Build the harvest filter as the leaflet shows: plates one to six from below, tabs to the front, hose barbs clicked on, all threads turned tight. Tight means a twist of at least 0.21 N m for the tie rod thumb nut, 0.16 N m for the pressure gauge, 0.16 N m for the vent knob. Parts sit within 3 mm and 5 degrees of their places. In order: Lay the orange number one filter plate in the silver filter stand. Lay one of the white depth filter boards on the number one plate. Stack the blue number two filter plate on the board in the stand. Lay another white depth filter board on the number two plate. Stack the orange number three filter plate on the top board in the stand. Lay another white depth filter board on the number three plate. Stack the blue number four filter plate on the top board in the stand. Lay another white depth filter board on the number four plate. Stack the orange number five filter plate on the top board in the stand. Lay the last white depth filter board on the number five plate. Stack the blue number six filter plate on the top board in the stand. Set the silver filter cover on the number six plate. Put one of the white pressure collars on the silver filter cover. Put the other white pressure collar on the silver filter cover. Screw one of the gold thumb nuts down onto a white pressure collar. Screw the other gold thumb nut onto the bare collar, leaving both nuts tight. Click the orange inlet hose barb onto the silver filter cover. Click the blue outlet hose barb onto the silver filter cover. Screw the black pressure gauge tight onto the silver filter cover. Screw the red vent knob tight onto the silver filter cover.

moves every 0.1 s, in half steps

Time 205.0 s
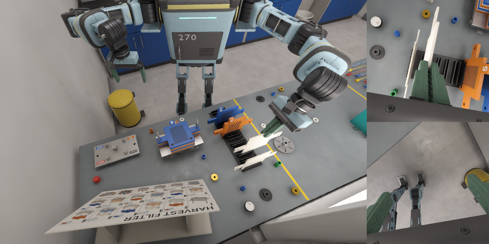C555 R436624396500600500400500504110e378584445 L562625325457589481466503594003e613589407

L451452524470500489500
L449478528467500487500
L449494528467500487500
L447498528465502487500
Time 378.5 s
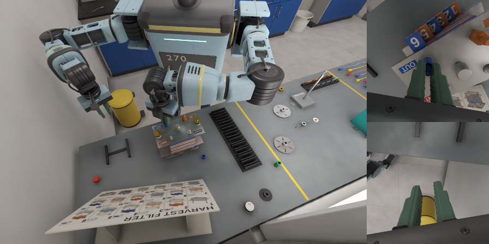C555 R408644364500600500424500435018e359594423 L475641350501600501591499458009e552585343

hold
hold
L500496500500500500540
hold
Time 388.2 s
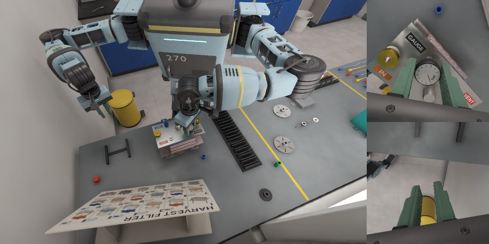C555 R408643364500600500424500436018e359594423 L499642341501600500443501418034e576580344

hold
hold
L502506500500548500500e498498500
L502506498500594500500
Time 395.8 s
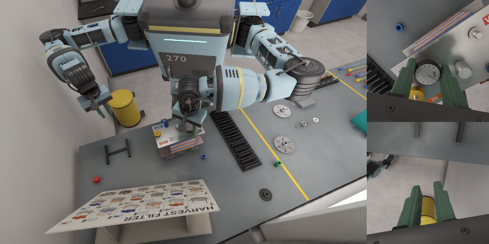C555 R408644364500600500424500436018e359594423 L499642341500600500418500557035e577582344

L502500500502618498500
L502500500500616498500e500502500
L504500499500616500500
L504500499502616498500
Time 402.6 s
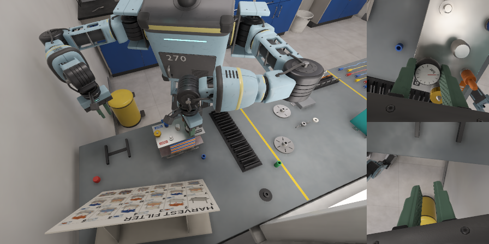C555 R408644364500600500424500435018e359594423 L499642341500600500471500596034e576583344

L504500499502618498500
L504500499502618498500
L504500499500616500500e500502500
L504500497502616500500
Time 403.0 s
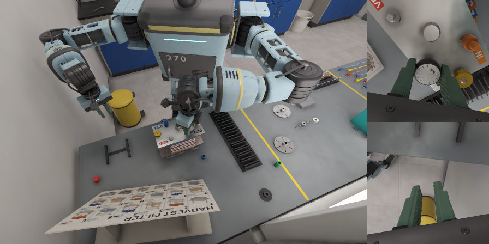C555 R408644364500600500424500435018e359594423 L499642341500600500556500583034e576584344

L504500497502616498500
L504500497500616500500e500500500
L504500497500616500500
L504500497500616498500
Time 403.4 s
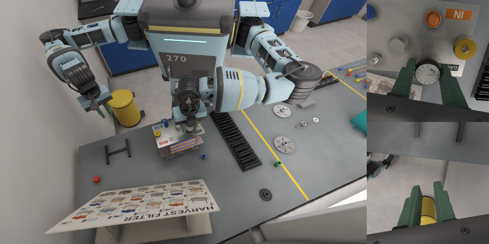C555 R408644364500600500424500436018e359594423 L499642341500600500600500509034e577585344

L504500497500616498500e498502500
L502500498502616498500
L502500498502616498500
L502500498500616500500e500500500
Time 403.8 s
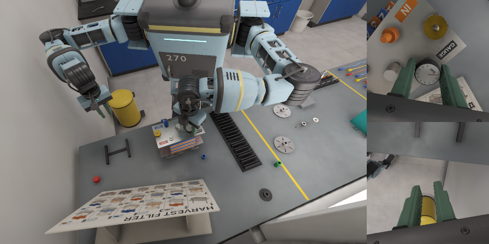C555 R408644364500600500424500435018e359594423 L499642341501600501570500429034e577587344

L502500498500616500500
L502500498500608500500
L500500498500568500500
hold
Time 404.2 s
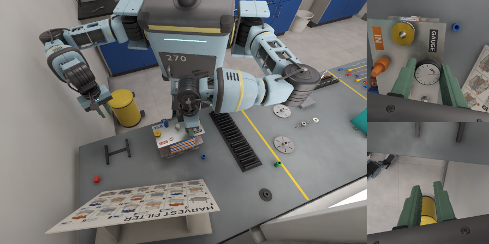C555 R408643364500600500424500435018e359594423 L499642341501600500515500401034e577587344

L500500498500504500500
hold
hold
L500500498500452500510e500492500
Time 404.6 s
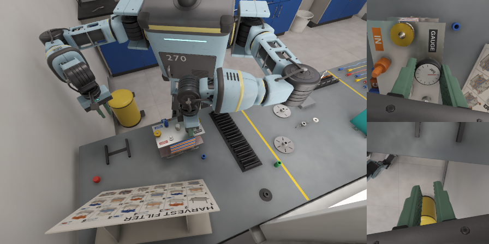C555 R408643364500600500424500435018e359594423 L499642341501600500519500402035e577587344

L500500498500406500508
L500500500500390498500
L500500502498390498500e498494500
L500500500498390500500
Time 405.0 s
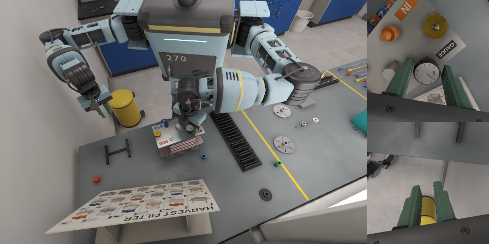C555 R408643364500600500424500436018e359594423 L499642341501600500585499447042e576586344

L500500500498390500500
L500502500500390500500e500494500
L500500500500392500500
L500500500500390500500
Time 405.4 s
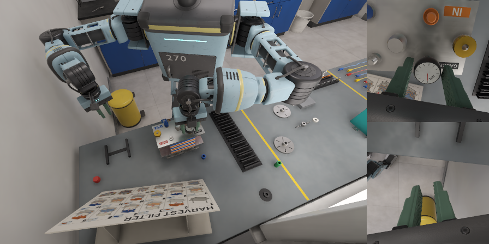C555 R408644364500600500424500436018e359594423 L500643341501600501596499527042e577585344

L500500500498390500500e500494500
L500500500498390498500
L500498500500390498500
L500498500500390500500e500494500
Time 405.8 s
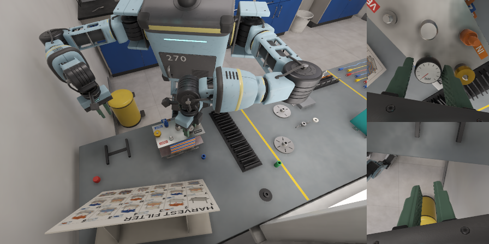C555 R408643364500600500424500436018e359594423 L499642341501600501544499590042e576585344

L500500500498390500500
L500500500498390500500
L500500500500390500500e500494500
L500500500500390500500
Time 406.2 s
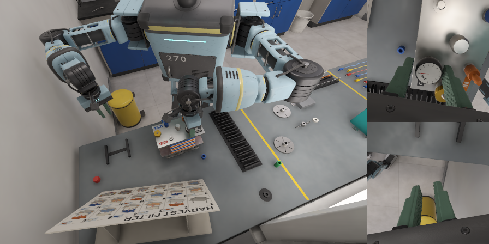C555 R408644364500600500424500435018e359594423 L500643341501600500462500593042e576583344

L500500500498390500500
L500500500498390500500e496492501
L500500500500398500500
L500500500500438500500
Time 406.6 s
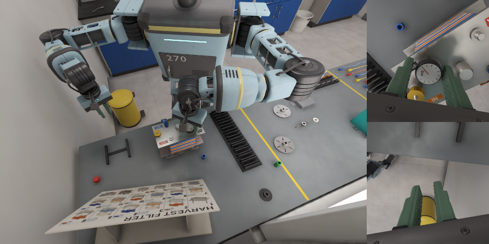C555 R408643364500600500424500436018e359594423 L499642341501600500409501541042e576582344

L500502500500478500500
L500500500
hold
L500500500500502500460
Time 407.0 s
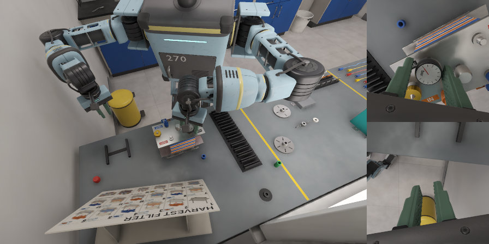C555 R408644364500600500424500436018e359594423 L499642341501600500407501537042e576582344

L500500500500500500460
L500500500500500500463
hold
L502500500500508500500
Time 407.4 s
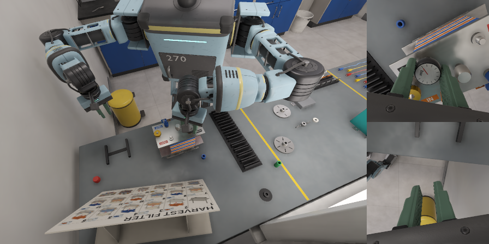C555 R408644364500600500424500436018e359594423 L499642341501600500407501538035e576582344

L502500500500548500500
L502500500500594500500e500502500
L502500500502614500500
L502500500502616500500
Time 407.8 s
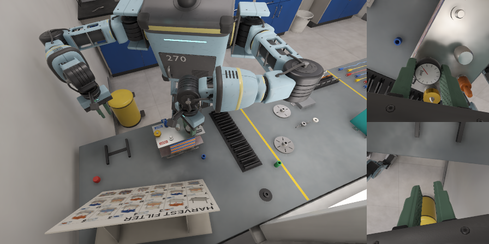C555 R408643364500600500424500436018e359594423 L499643341501600500452500588035e576583344

L502500500502616500500e500502500
L502500500502616500500
L504500499502616500500
L504500499502616500500e500502500
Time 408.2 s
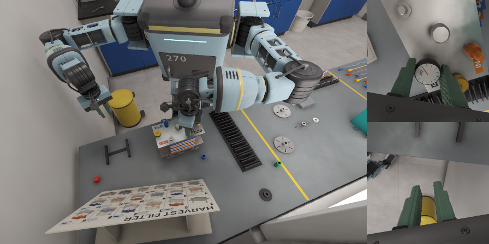C555 R408644364500600500424500436018e359594423 L499643341500600500537500593035e577585344

L504500499502616498500
L504500497502608498500
L502500498502568498500
L502500500500526500500
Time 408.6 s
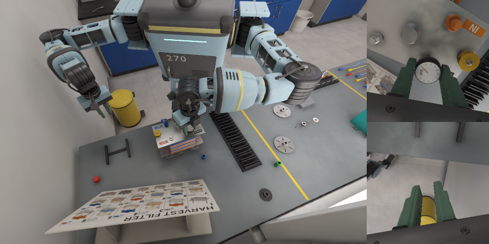C555 R408643364500600500424500435018e359594423 L499643341501600500584499554035e576585344

hold
hold
L500500502500544500500e498496500
L500500502502580500500
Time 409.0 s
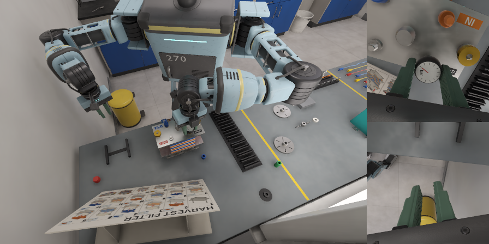C555 R408643364500600500424500435018e359594423 L499643341501600500594499535036e577585344

L500500502502562500500
hold
hold
hold
R500500500500500500522 L502500502500502500510
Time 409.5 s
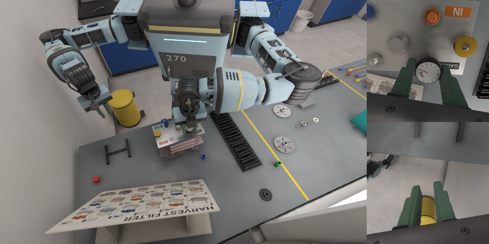C555 R408644364500600500424500436018e359594423 L499643341501600500598499517034e577586344

hold
hold
hold
R500500500
hold
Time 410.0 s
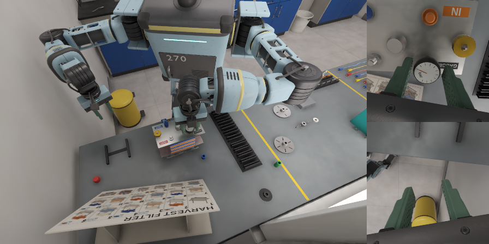C555 R408644364500600500424500436040e359594423 L500643341501600500599499517044e577586344

R498506486500498500500 L502486500
R494516463500492500500 L506458499
R491528439500488500500 L528440497
R489536423500484500500 L560442494e558468516
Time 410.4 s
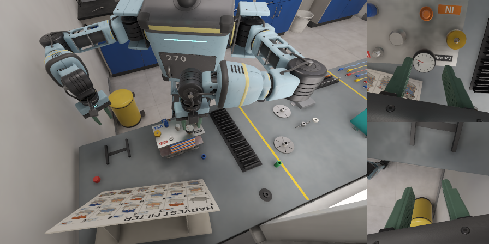C555 R407647356500600500427501432040e361595417 L502635341501600500599499517044e579582344

R485538415498482502500 L584454492e579474525
R485538411498482502500 L594464492e589484531
R485540411500482500500 L600482491
R485542411500482500500 L600502489
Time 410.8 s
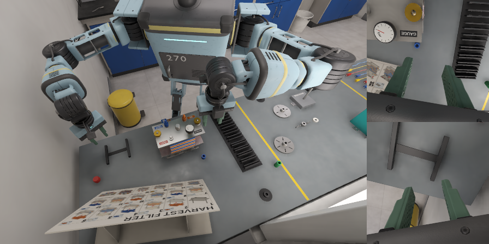C555 R404655337500600501437501422040e368599405 L522627339500600500599500517044e598579351

R485540411498480500500e544510440 L600518489
R487540411498480500500 L600526491
R485538411498482500500 L598530491
R485538415498482502500 L598534489
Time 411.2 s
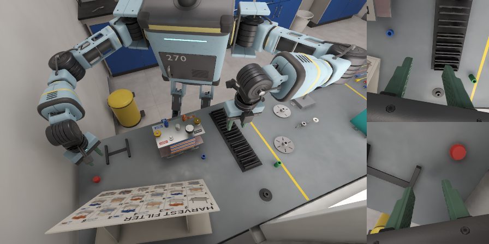C555 R401664317500600501449501414040e380603391 L544632336500600500599500517044e617583362

R487532425498484502500 L598532489
R491526439498488500500 L598530491
R493518461498492500500 L596530492498500500500e554510566
L592530490e548506565
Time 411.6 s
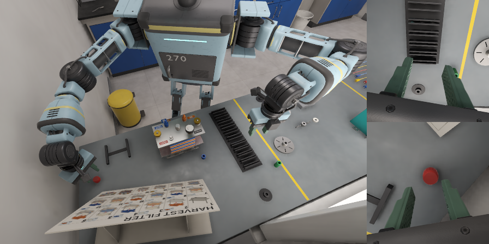C555 R399670304500600500457500410040e393605380 L566639334500600500599500517044e630587377

R497500496 L582526492
L566520495
L544516496
L518506497
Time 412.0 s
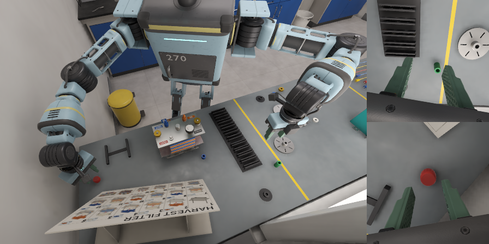C555 R398670304500600500458500409040e393605380 L580644332500600500599500516044e636589386

hold
hold
hold
R504516497
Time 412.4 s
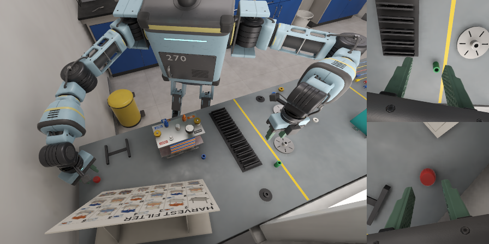C555 R398670304500600500458500409040e393605380 L581644332500600500599500517044e637589386

R505532495
R506534497
R502528498
R502526500 L500498500
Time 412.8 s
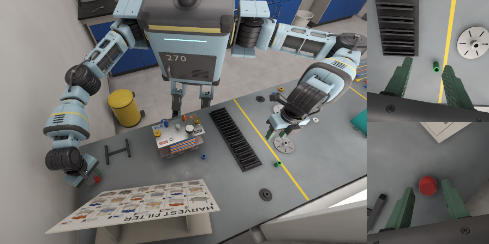C555 R399677303500600500458500409040e396608379 L581644332500600500599500517044e636589386

R500524500
R500514500
hold
hold
hold
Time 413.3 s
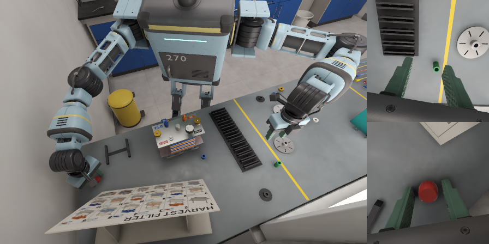C555 R399680303500600500457500409040e397610379 L581644332500600500599500517044e636589386

R498500500500500500460
hold
R500500500
hold
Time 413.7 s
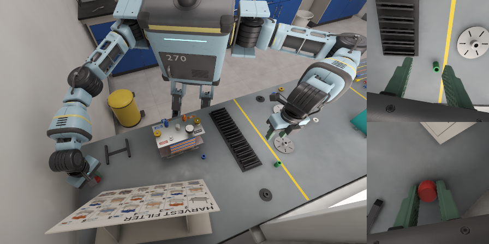C555 R399680303500600500457500410025e397610379 L581644332500600500599500517044e636589386

R502484500
R502454500500498500500
R517432505500482500500e473462507
R546426519502452500500
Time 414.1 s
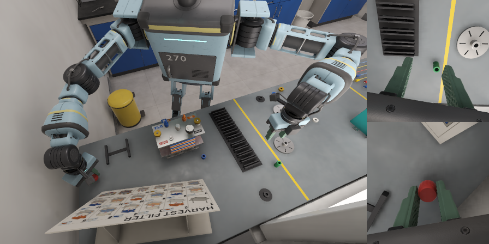C555 R401671303500600499463499407025e394606380 L581644332500600500599500517044e636589386

R568428527502432500500
R576430528500422498500
R576434530502420498500
R576434530502420500500e497468496
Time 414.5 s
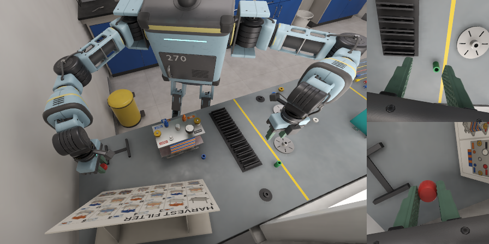C555 R416656309500600500518500402025e389599382 L581644332500600500599500517044e636589386

R580434529502418500500e503466495
R582438531500418500500e509470490
R585446532500418498500e514476487
R589456533502416498500e522482484
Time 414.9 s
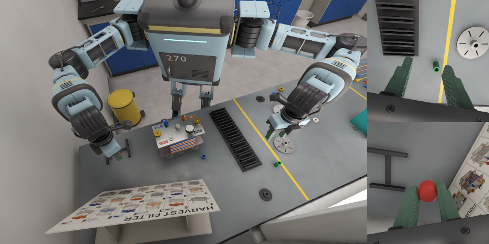C555 R434643316500600500573500432025e390593380 L581644332500600500599500517044e636589386

R593464535502416500500e529484481
R596478536500416500500e535490478
R598488538500418500500e539494477
R598496538500418500500e545498476
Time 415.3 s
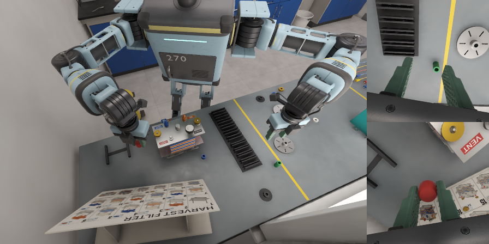C555 R455637324500600500599500489025e398590375 L581644332500600500599500517044e637589386

R598502538500420498500e549502475
R596506536502422498500e554504474
R582510531502434500500e549506479
R561514524500452500500e538508485
